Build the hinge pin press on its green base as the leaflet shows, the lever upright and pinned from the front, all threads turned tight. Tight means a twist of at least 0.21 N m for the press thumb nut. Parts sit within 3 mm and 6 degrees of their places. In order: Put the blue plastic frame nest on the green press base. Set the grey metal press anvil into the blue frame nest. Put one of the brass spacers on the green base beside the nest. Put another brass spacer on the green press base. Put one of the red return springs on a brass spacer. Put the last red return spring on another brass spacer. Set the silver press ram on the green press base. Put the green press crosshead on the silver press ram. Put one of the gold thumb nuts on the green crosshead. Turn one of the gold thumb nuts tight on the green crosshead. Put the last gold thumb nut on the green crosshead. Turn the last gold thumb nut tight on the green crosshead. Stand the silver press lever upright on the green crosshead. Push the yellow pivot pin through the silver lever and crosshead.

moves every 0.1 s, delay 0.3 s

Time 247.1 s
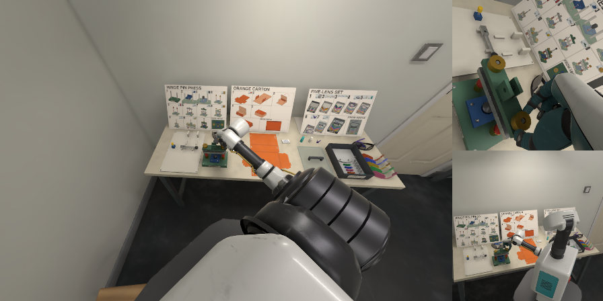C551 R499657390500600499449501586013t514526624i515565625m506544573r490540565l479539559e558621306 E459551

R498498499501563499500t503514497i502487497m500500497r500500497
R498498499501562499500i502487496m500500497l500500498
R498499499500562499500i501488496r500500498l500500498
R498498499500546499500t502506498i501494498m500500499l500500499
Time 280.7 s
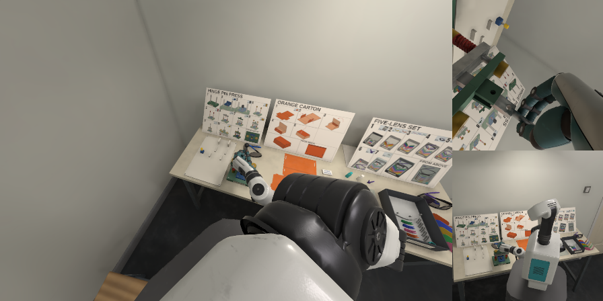C551 R526641364531510595405506530004t514537624i523556625m506555625r490543556l478542551e595607270 E459551

R497505497505500498500
R498505498503500498500
R498504499502500499500
R499504499
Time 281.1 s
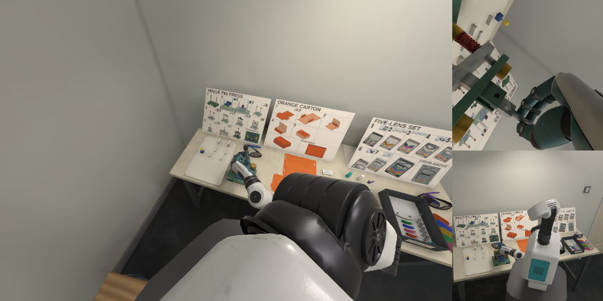C551 R525643362530499595405506530004t514537624i523556625m506555625r490543556l478542551e593609267 E459551

R499505500
R499505500
hold
hold
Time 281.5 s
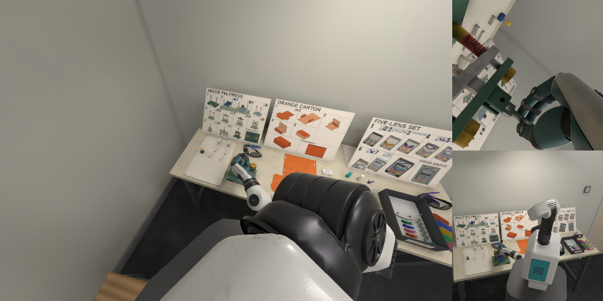C551 R525645362530496595405506530004t514537624i523556625m506555625r490543556l478542551e591611266 E459551

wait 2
R498499500500500501500
R498500500500500502500
R498501501
R499502501
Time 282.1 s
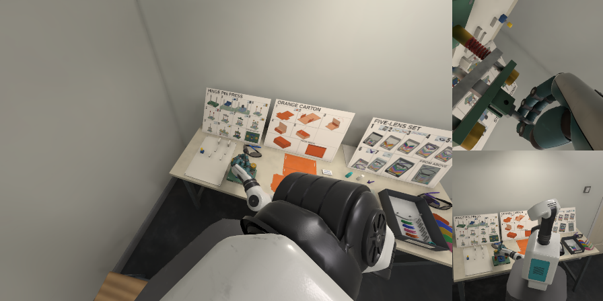C551 R525647362530497595405506530004t514537624i523556625m506555625r490543556l478542551e591611266 E459551

R499503500
R499503500
R498502500
hold
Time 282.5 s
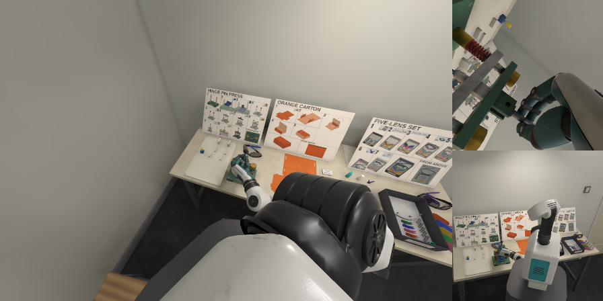C551 R525648362530497595405505530004t514537624i523556625m506555625r490543556l478542551e590612266 E459551

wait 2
R499498500
R499496500
R499494500
hold
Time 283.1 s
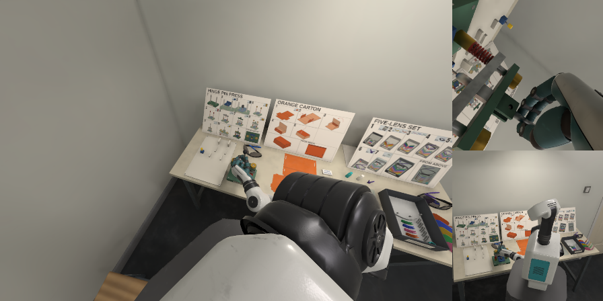C551 R525649362530497595405505530004t514537624i523556625m506555625r490543556l478542551e590612266 E459551

R499498500501500501500
R499500500
R499502500
R498502500
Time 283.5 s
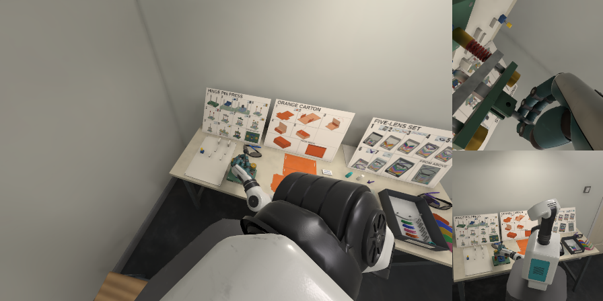C551 R525647362530497595405505530004t514537624i523556625m506555625r490543556l478542551e590612266 E459551

R498502500
R499502500
R499502500
hold
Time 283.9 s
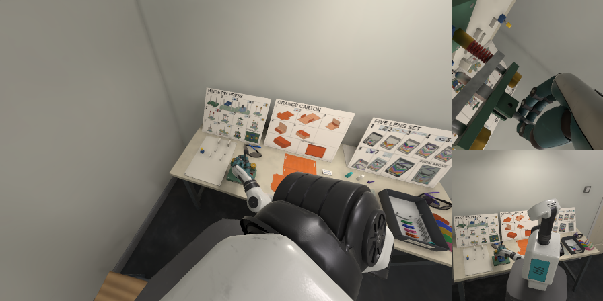C551 R525648362530497595405503530004t514537624i523556625m506555625r490543556l478542551e590612266 E459551

hold
R499499500500500500500
hold
hold
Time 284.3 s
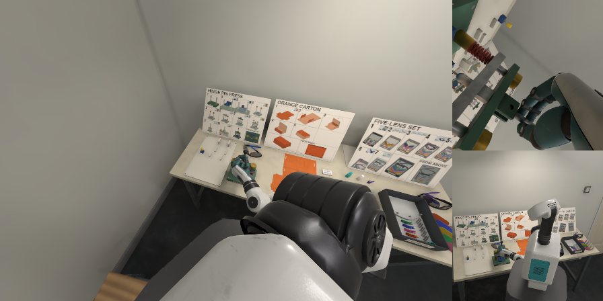C551 R525649362530496595405503530003t514537624i523556625m506555625r490543556l478542551e589613266 E459551

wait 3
Rt503521492i498490496
hold
hold
Rt501513496i499494498m500493497
Rt500502500i500499500m500499500
Rt500498500i500502500m500502500
Rt500497500i500504500m500504500
Rt500494499i500507499m500507499r500499501l500499501
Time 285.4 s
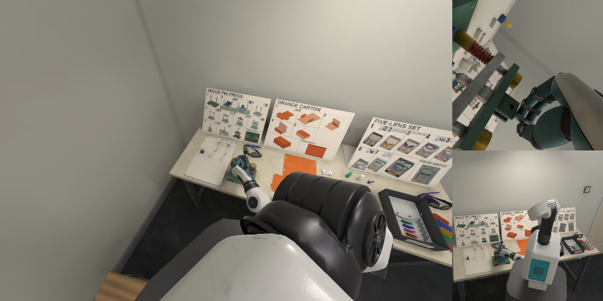C551 R525649362530496595405503530004t514536624i523556625m506555625r490543556l478542551e590613266 E459551

Rt501495499i500506500m500507499r500500503l500500503
R498498500t501497500i500503501m500504500r500499504l500499504
Rl501498506
R497499497r501497504l501498504
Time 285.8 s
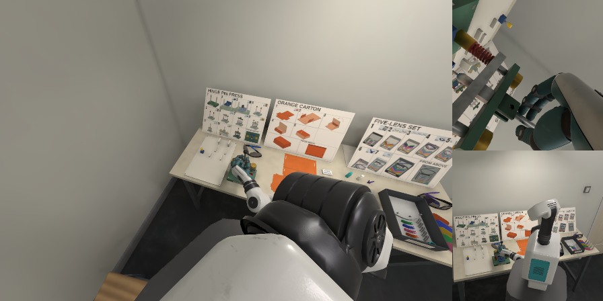C551 R525649362530496595405503530015t514531624i523562624m506561625r490542557l478542552e590613266 E459551

R496501490499500499500r500498504l500500502
R494500484l500500502
R493495482r500500502
R493491485r500500502
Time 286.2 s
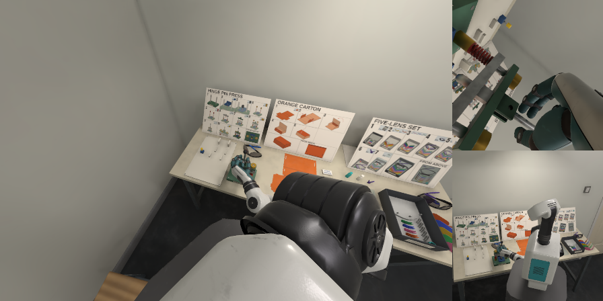C551 R525649361530496595405503530019t515529624i523563626m506564625r490540562l478540558e589613266 E459551

R496491492l501499501
R498493498r500501501
R499496501
hold
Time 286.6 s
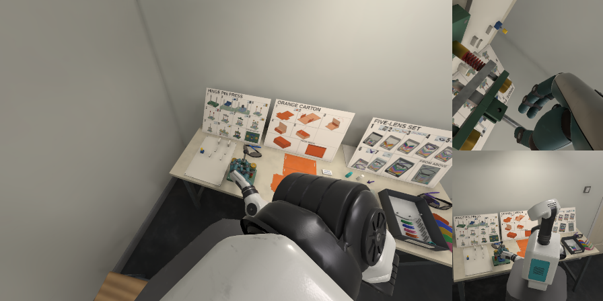C551 R523647354530497595405504530019t515529624i523563626m506564625r490540565l478540559e589613260 E459551

hold
hold
hold
hold
Rt500498501i500505501m500498499
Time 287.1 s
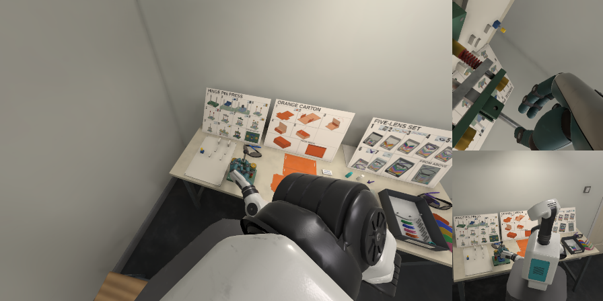C551 R523646354530497595405504530019t515529624i523563626m506564625r490540566l479539560e589612259 E459551

Rt500486502i499517502m499488489
Rt500472501i496531501m499479470
Rt501465498i496534498m500483458
Rt500473497i494523496m501494465
Rt500485497i495511497
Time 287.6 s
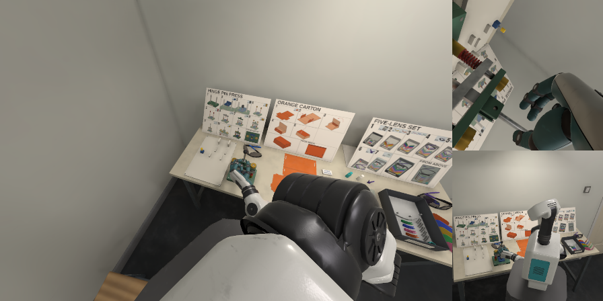C551 R523646354530497595405504530029t515521626i523576628m505554617r490540566l479539560e589612259 E459551

Rm501501494
Rm500500498
R498498500m500500499
R498491500498500501500
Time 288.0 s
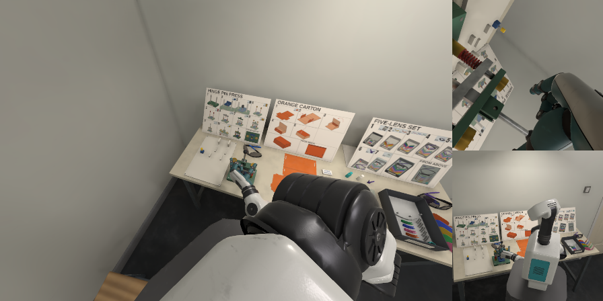C551 R523646354530497595405504530070t515489623i516605624m506543576r490540566l479539560e589612259 E459551

R498483500495501503500t500501501i500501500
R499474500492502504500
R498468501491502505500t500504501i500497501
R494469503490502505500t500508502i500493502m500500499l500500499
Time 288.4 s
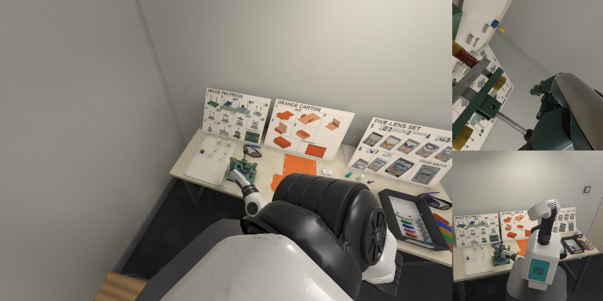C551 R523644354530499595405503530071t515488623i515604624m506543575r490540566l479539560e590612259 E459551

R490474507489502505500t500505501i500494501m500501500
R485479512488502506500t500504501i500496501
R480483517488503506500t501499500i500501500
R474486522487503507500t501502500i500496500
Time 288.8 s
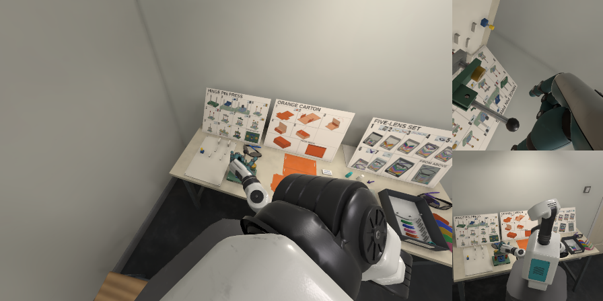C551 R522633355533515593406501533063t515493624i515599626m506543574r490540566l479539560e592609259 E459551

R469490525485502507500t500505500i500497500m500499500
R468494524486501507500t500502501i500499500
R472496521488501506500t500505501i500495501m500500498r500500498l500500499
R476497519490502505500t500502498i500494499m500500499r500499500l501500500
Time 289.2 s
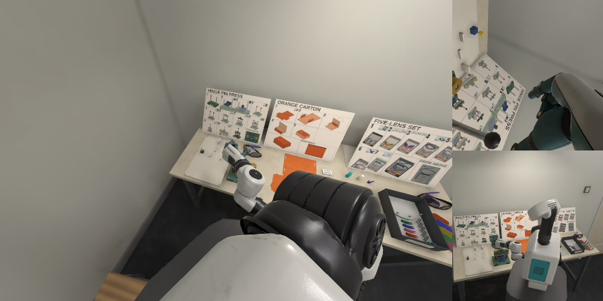C551 R514627363534535587407498536059t516496625i515595626m506544575r490540566l479539559e577621257 E459551

R478497519490502504500t500506499i500492499m500500501r500500501
R478498519490501505500t500505499i500494499m500500501l500500501
R477497519490501505500t500509500
R476497520490502505500t500509500i500495500
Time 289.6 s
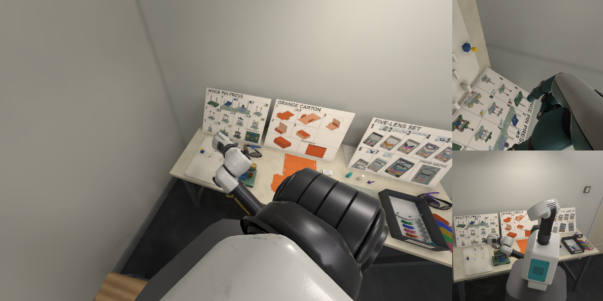C551 R503627371532552579408497539049t516502625i515589626m506544573r490540565l479539559e556631267 E459551

R474498521489502505500t500508499i500495500
R472502524487502507500t500507499i500495500
R470507527485502508500i500495500
R471513528484503509500i500495500
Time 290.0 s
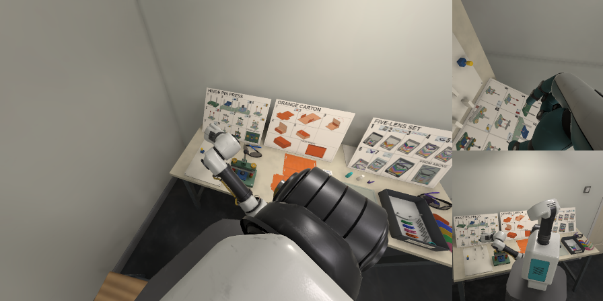C551 R493627379529565570409497542037t515512625i515583626m506544574r490540566l478539560e543632280 E459551

R472519525483503509500t500506500i500495500
R476526522483503509500t500503500i500495500
R479531520483503509500t500503500i500495500
R483537517483503509500t500503500i500495500
